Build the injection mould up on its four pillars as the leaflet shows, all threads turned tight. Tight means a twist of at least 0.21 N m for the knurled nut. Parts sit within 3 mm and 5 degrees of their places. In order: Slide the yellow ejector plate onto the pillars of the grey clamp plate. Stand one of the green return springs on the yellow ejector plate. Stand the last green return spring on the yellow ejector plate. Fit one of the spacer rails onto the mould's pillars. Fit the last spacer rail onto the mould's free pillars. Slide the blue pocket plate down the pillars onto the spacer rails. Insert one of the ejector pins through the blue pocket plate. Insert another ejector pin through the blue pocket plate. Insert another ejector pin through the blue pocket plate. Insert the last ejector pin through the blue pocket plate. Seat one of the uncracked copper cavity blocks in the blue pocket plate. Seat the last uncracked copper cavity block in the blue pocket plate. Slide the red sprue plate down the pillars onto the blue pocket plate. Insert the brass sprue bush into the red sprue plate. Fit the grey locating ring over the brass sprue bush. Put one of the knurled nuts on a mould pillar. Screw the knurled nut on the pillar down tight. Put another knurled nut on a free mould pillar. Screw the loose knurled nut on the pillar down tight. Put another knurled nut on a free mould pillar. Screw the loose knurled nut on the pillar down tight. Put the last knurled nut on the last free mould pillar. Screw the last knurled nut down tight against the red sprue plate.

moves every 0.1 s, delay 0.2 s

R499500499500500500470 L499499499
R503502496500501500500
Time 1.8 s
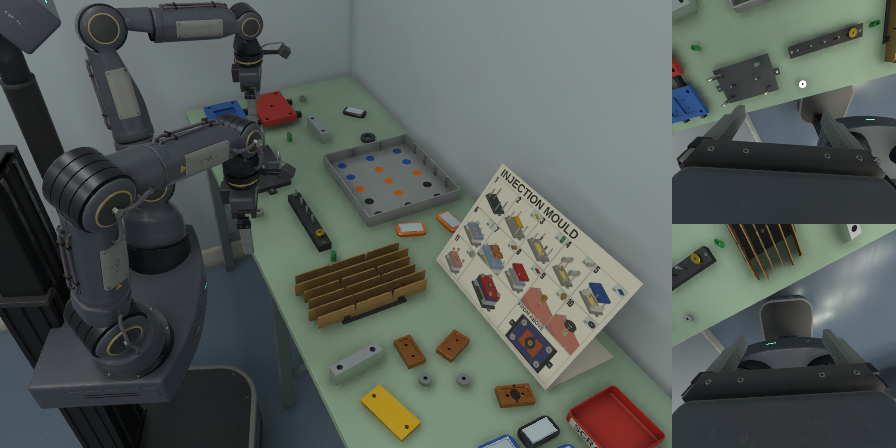C542 R456700461500600500507500400110e417620396 L447691566500600500506500400110e378621531

R509505491500503500500
R517509483500507500500
R524514476500510500500
R533519469500512500500
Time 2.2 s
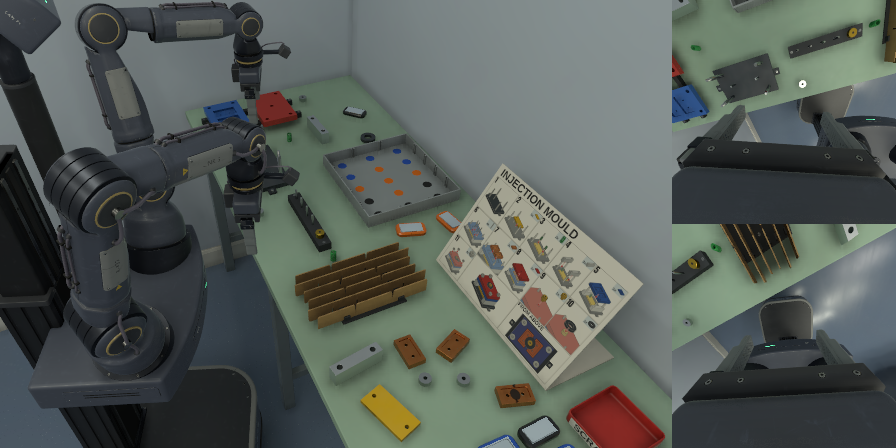C542 R458701459500600500504500400084e418620396 L447691566500600500506500400110e378621531

R540523463500514499500
R544525459500516499500
R543525460500516500500
R545526458500516500500
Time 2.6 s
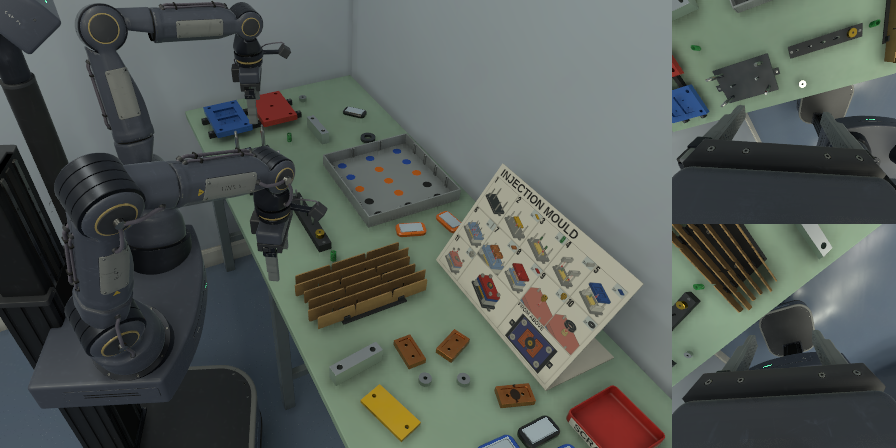C542 R473710445500600500485500401080e421621394 L447691566500600500506500400110e378621531

R544526459500516499500
R544526459500516499500
R544525460500516499500
R544525460500516499500
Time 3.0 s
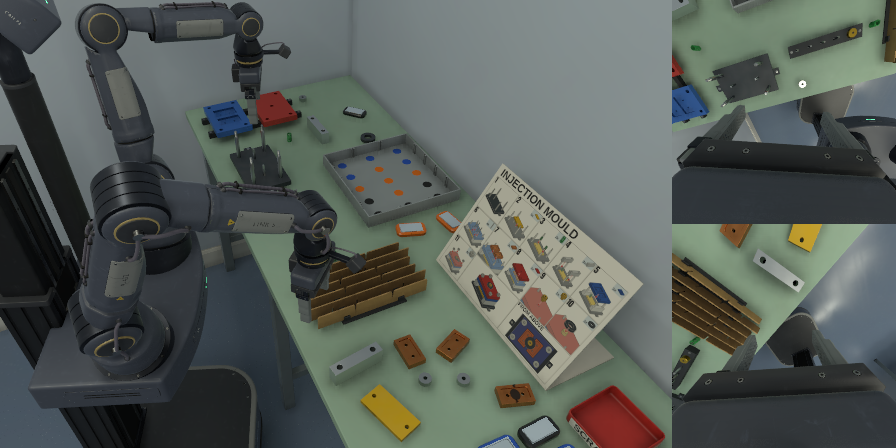C542 R492721428499600500462500407080e430624394 L447691566500600500506500400110e378621531

R544526459500517499500
R544525460500516499500
R543525461500516499500
R538524465500514499500
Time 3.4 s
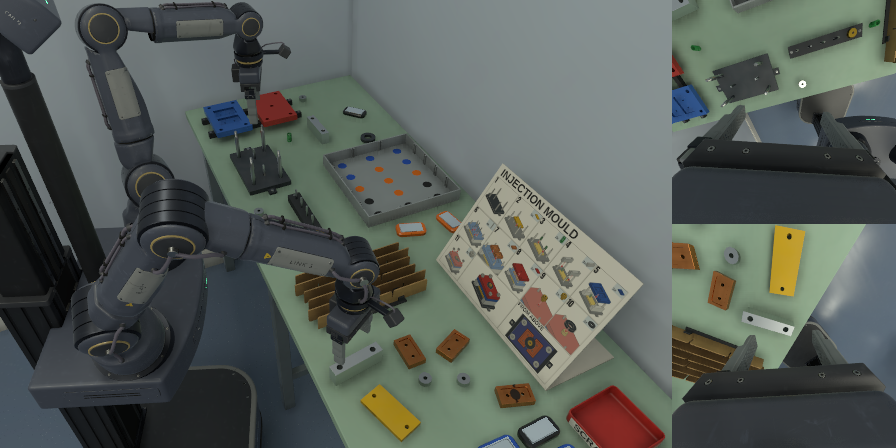C542 R510732411500600500441500419080e443632394 L447691566500600500506500400110e378621531

R531522471500512499500
R521519481500508499500
R511519491
R503513498
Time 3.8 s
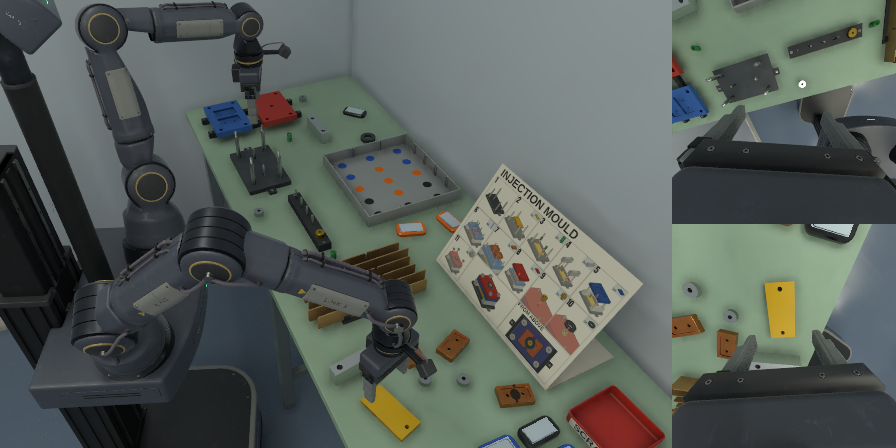C542 R525742397500600500427500432080e456643393 L447691566500600500506500400110e378621531

R500506500500500500500
hold
hold
hold
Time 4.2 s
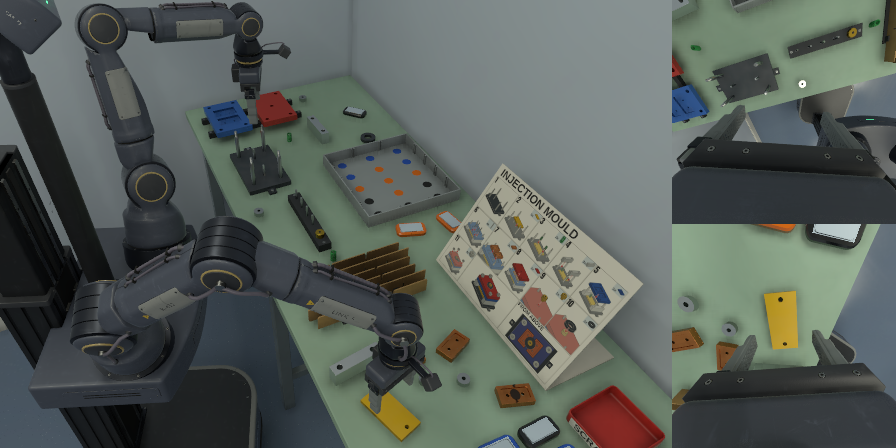C542 R527747396500600500426500433080e460647392 L447691566500600500506500400110e378621531

hold
hold
R498498500
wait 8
R499506500
R500514500
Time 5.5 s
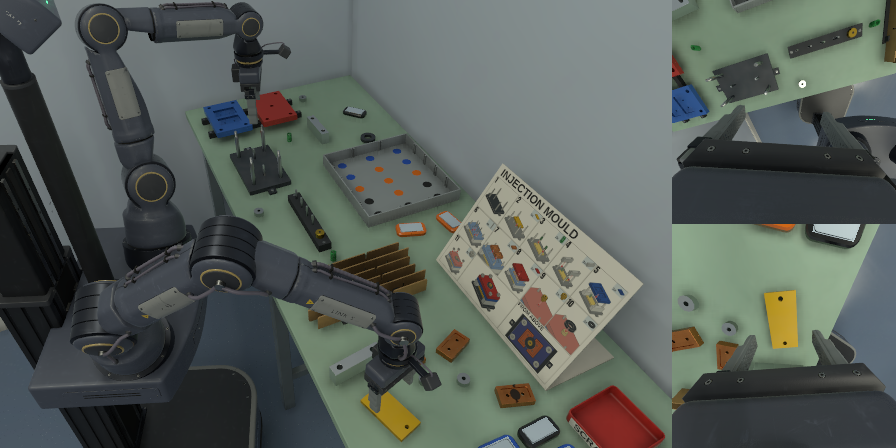C542 R527746396500600500426500433080e460647393 L447691566500600500506500400110e378621531

R500523500
R500527500
R499527500
R500523499
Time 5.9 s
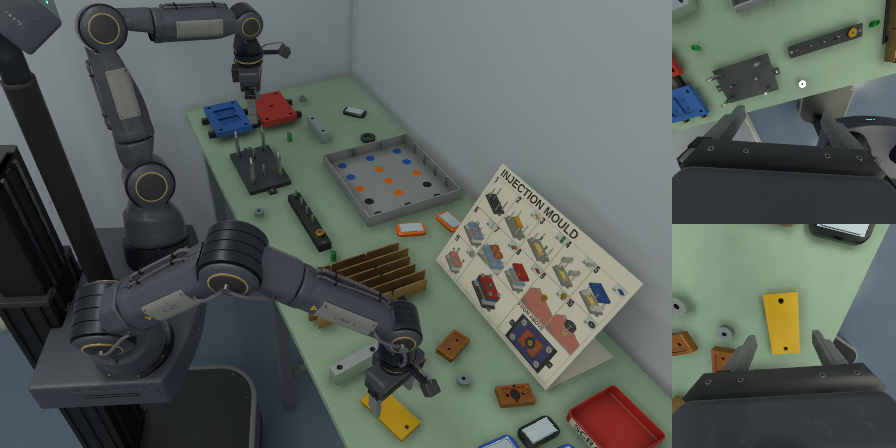C542 R527753396500600500426500433080e462649393 L447691566500600500506500400110e378621531

R499519500
R499515500
R499508500
hold
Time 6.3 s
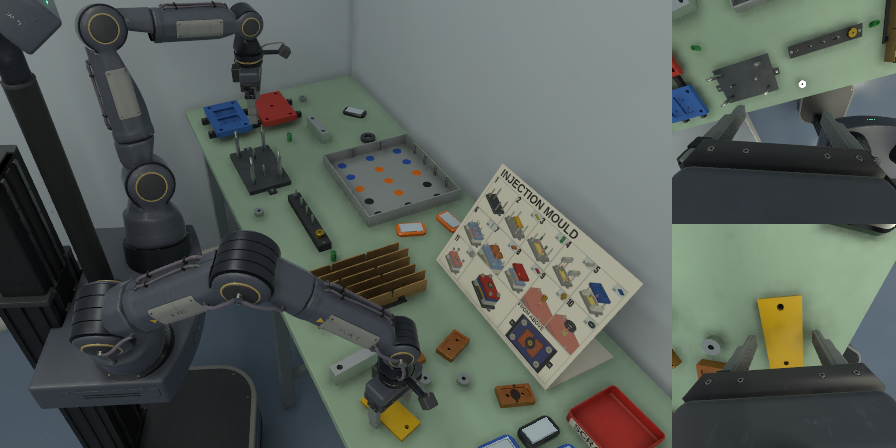C542 R527763396500600500426500433080e466655393 L447691566500600500506500400110e378621531

hold
R499499500500500500460
R499499500499500500460
R499499500500500500460
hold
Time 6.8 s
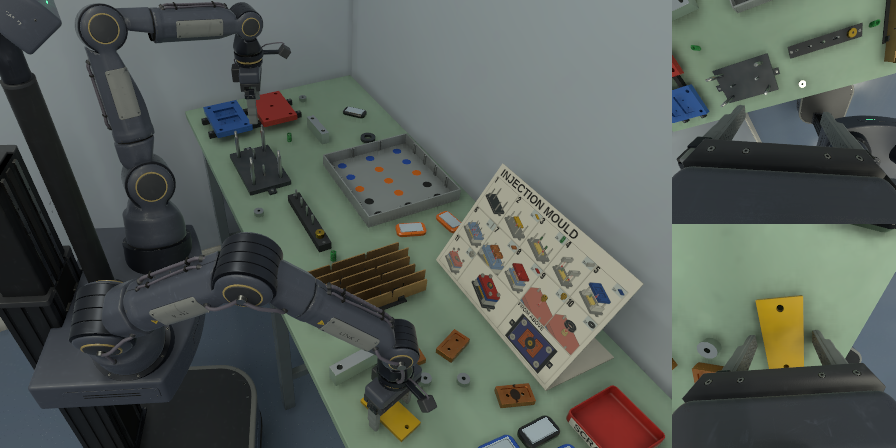C542 R527764396500600500426500433080e467656393 L447691566500600500506500400110e378621531

hold
R499499499500500500460
R499500499500500500460
R499500499500500500490
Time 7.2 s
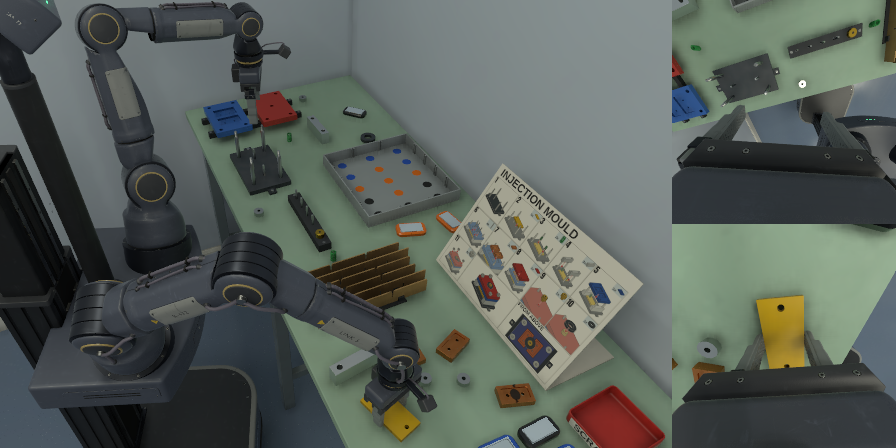C542 R527764396500600500426500433055e467656393 L447691566500600500506500400110e378621531

R500500500500500500490
R500499500500500500490
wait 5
R499491499 L501505493
R499481500 L503512484
R499467500500499499500 L505520473
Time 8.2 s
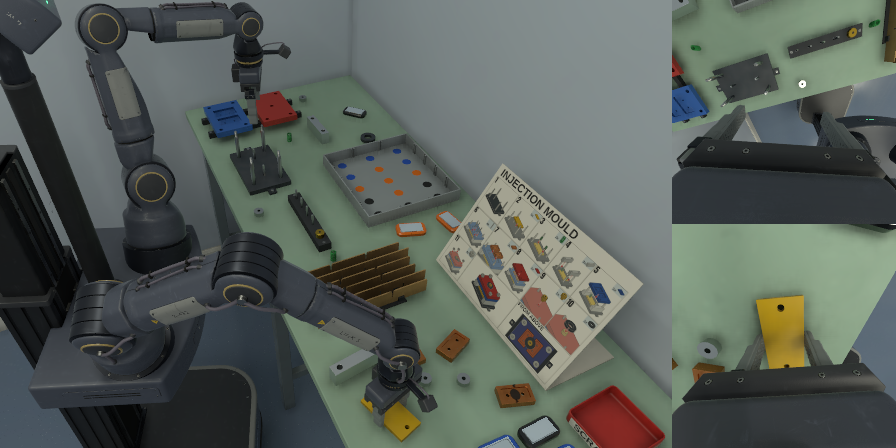C542 R527764396500600500426500433055e467656393 L447691566500600500506500400110e378621531

R497459501500497500500 L508526465
R493456502500490500500 L510533457
R487462505500482500500 L512537452
R482471507500473500500 L512539449
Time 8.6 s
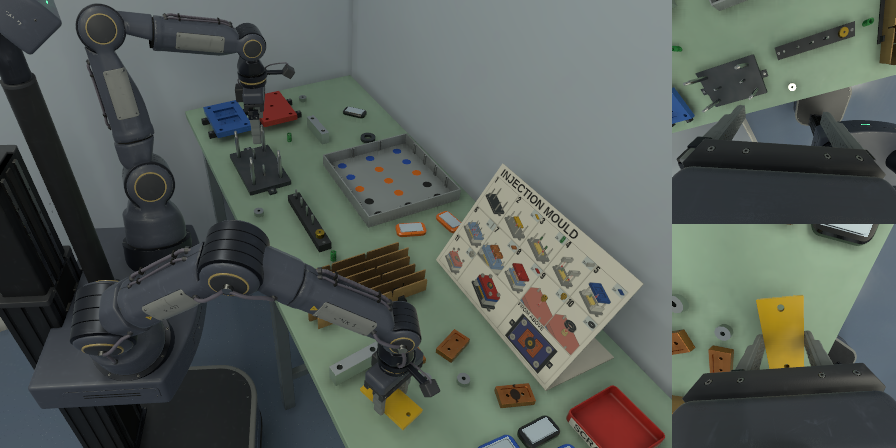C542 R527751396500600500428500431055e462649393 L450701554500600500506500400110e378621531

R478481508500467500500 L512538450
R476487509500464500500 L510535457
R475488510500463500500 L508533464
R476488510500464501500 L504526479
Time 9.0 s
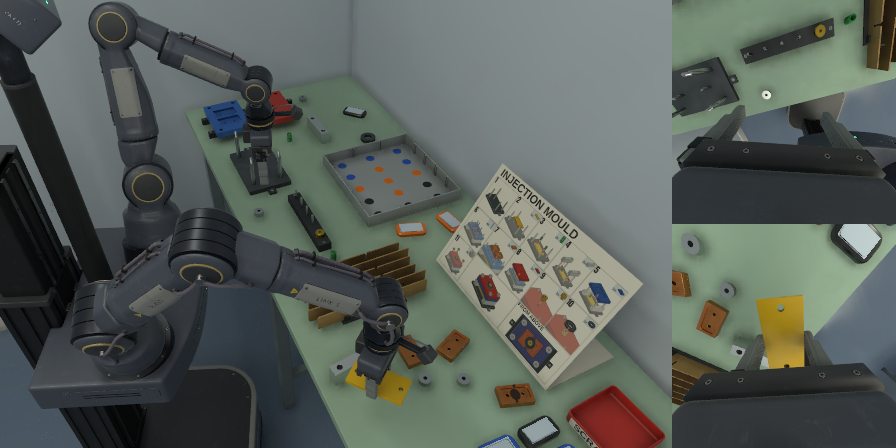C542 R519740399500600500462500407055e454641390 L455717533499600501506501400110e384622534

R476488509500464501500 L501520491
R475488509500464500500 L500511498
R475488509500464500500
R476488510500464500500
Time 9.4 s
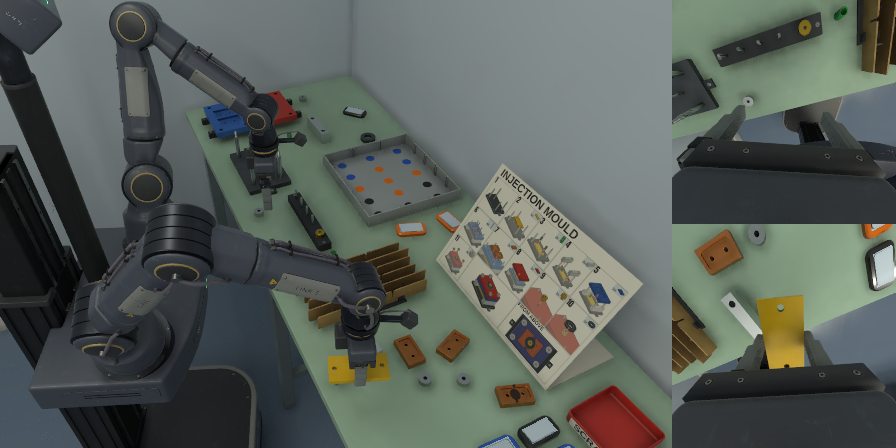C542 R509736404500600500514500401055e446635387 L457728526500600500506500400110e394623537

R477488510500464500500
R476488510500463500500
R475488509500463500500
R475488509500463500500
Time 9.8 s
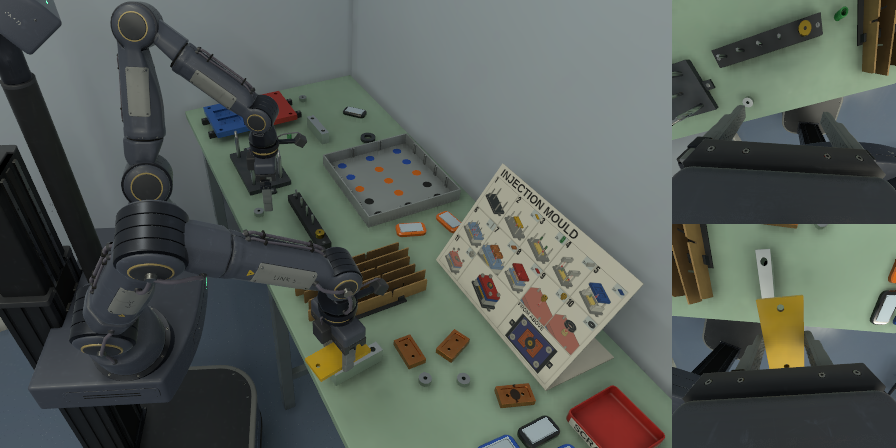C542 R500731408500600500562500422055e438631383 L457728526500600500506500400110e395623537

R476488510500464500500
R476488510500465501500
R477489509500466501500
R480492507500470500500 L499500499
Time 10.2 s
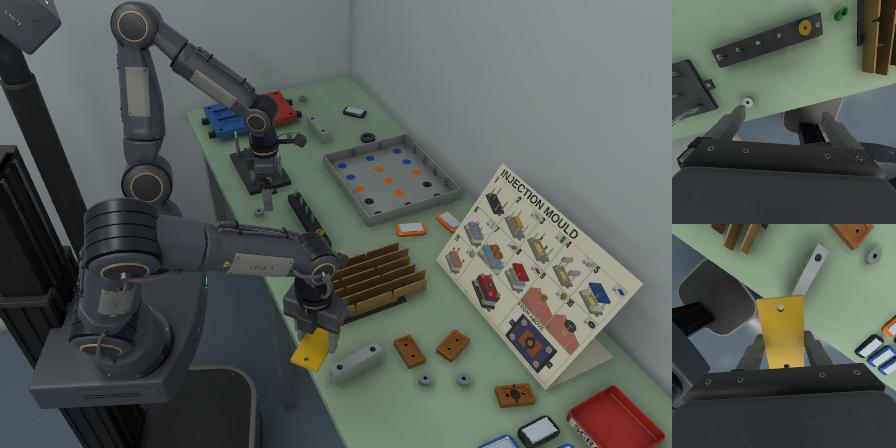C542 R490726412501600500593500464055e431628381 L457728526500600500506500400110e395623537

R484497506500476500500
R490505504500485500500
R495511502500493500500
R498509500
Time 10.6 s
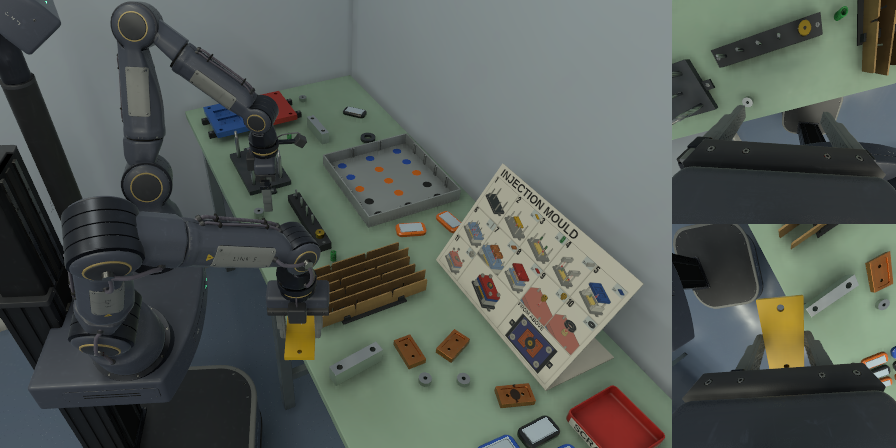C542 R482724415500600500600500504055e425626379 L457728526500600500506500400110e395623537

hold
hold
hold
hold
L499499500
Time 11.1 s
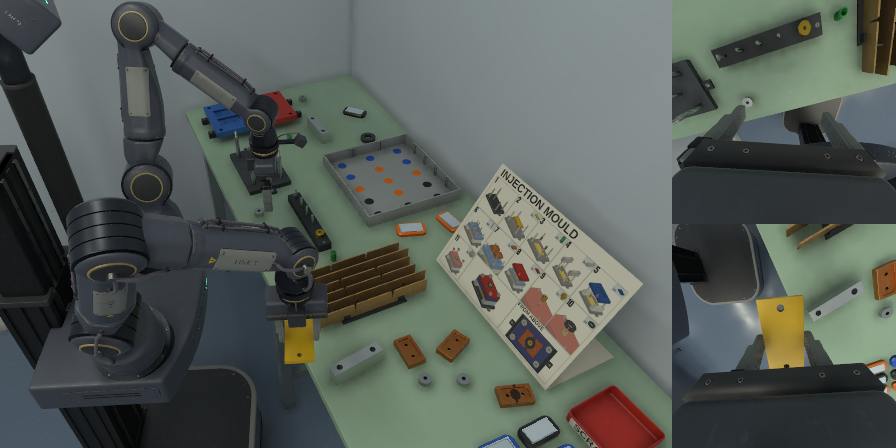C542 R482727415500600500600500507055e426627379 L457728526500600500506500400110e395623537

hold
L498499500
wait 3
B500502502
B501508510
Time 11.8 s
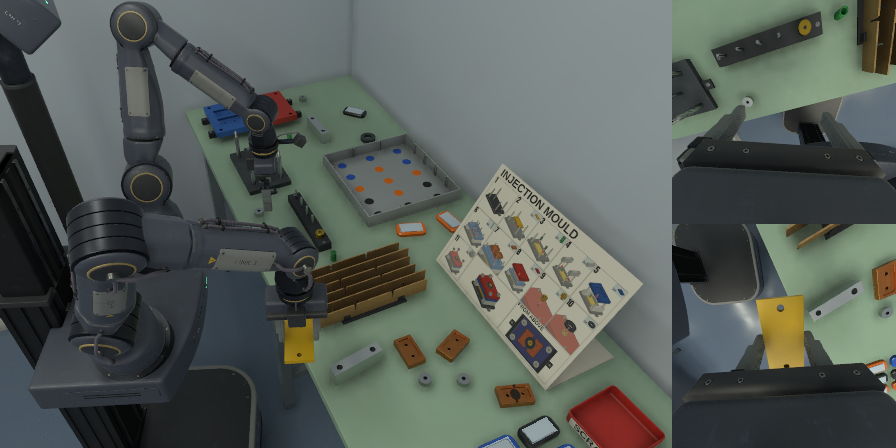C542 R482727415500600500600500507055e426627379 L457728526500600500506500400110e395623537

B502517521
B503526532
B503535541
B504543552
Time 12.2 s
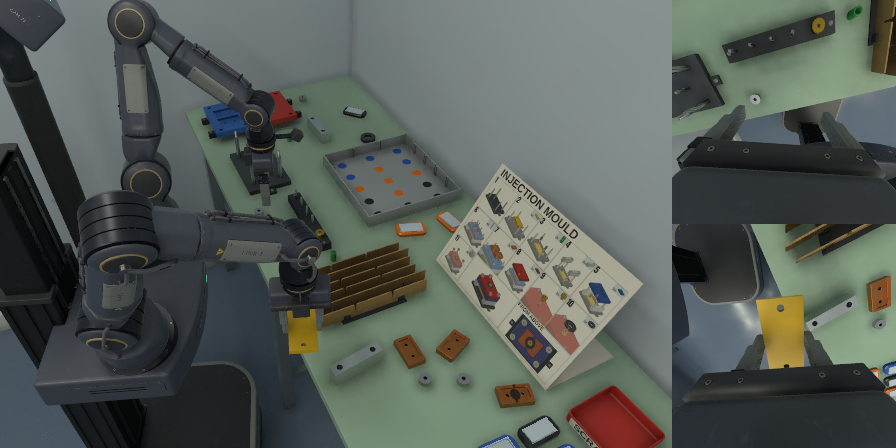C542 R484728424500600500599500511055e429627384 L454728533500600500510500401110e393623541

B504550560
B504557569
B503562574
B503565578
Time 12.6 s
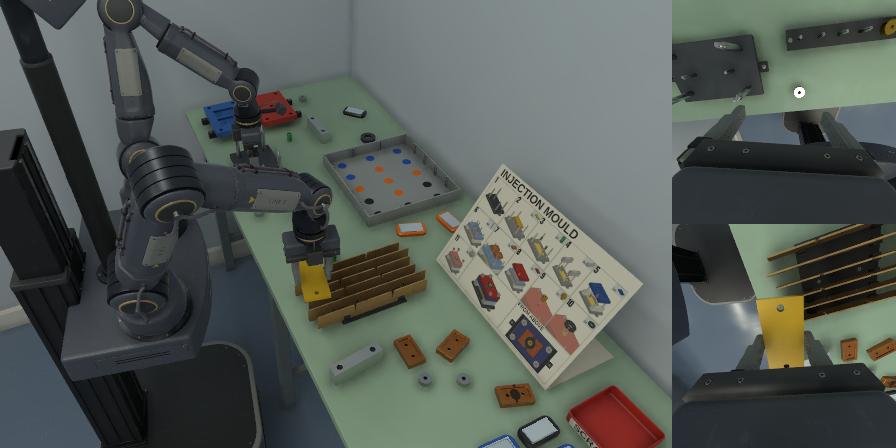C542 R487728459500600500597500526055e438627409 L441728563500600500525500403110e380623559

B504567580
B504568582
B504567581
B504566580
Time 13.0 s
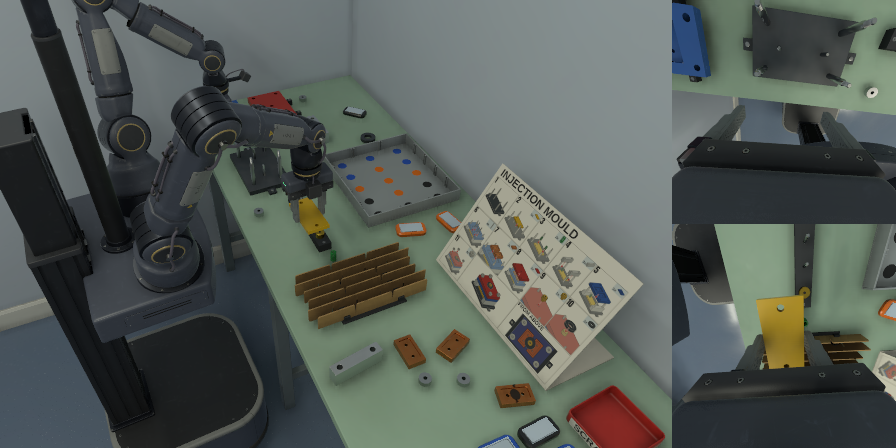C542 R482727512500600500588500547055e445627450 L413728602500600500547500412110e355623584

B504565579
B503559571
B503555566
B504547557
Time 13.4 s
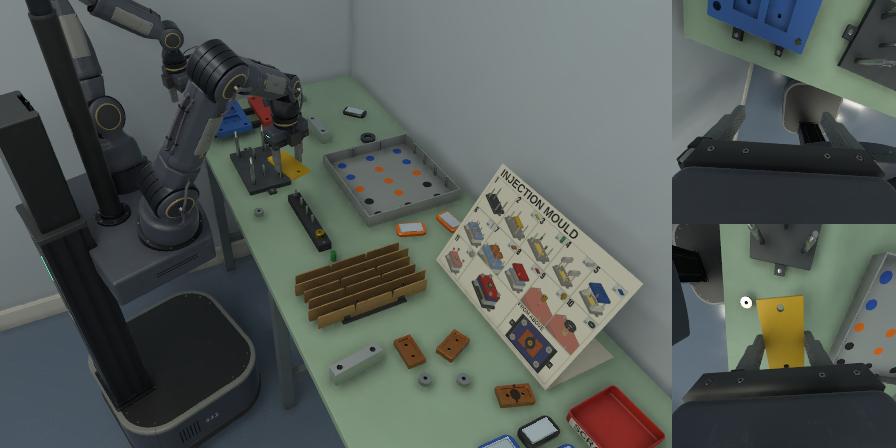C542 R465727561500600500575500566055e444627493 L377728633500600500566500425110e325623602

B504541550
B503532539
B502524529
B501515517
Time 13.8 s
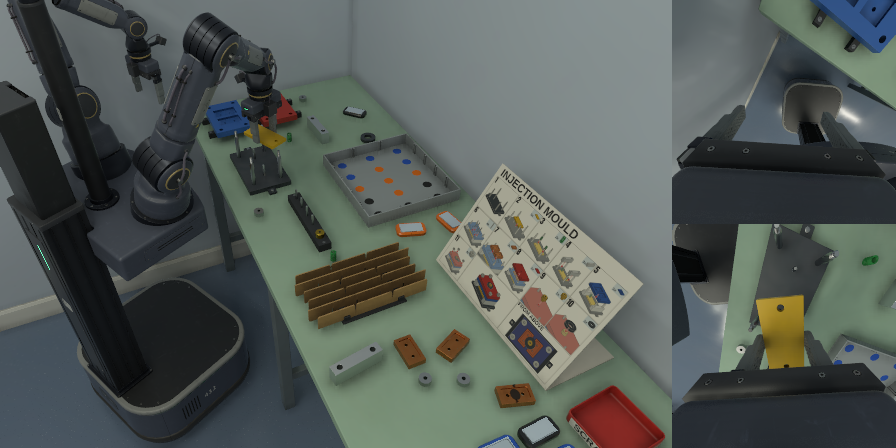C542 R446727593500600500563500577055e436627525 L348728650500600500577500436110e300623612

hold
hold
hold
hold
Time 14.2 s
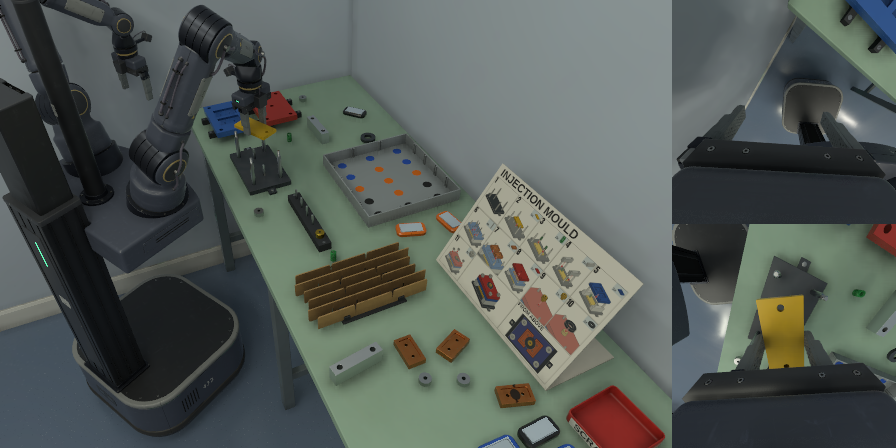C542 R440727601500600500560500580055e431627535 L340728654500600500580500440110e291623614

hold
R499499499500506500500
R499500498500513500500
R499502498500520500500
